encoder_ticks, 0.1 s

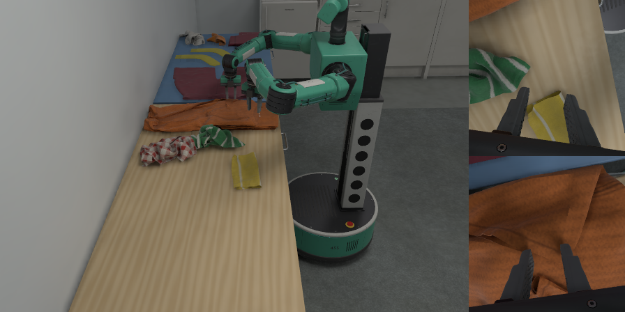R joints 77 48 -84 106 80 -88 -32, 566 -228 853, 1 1 -100, -100 1 -1, 32. L joints 106 47 -98 127 -79 86 -41, 442 168 984, 1 0 -100, -87 50 -1, 41. Torso joints 576. Base. Camera 474 1891 1896, 3 -82 -57, -100 -2 -3
2927,2590,1089,3254,2962,1047,1688,32,3257,2581,930,3494,1143,3027,1583,41,576,0,0,2048

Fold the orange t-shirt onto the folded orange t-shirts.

2925,2590,1088,3253,2961,1048,1689,32,3257,2580,930,3494,1143,3027,1583,41,576,0,0,2048
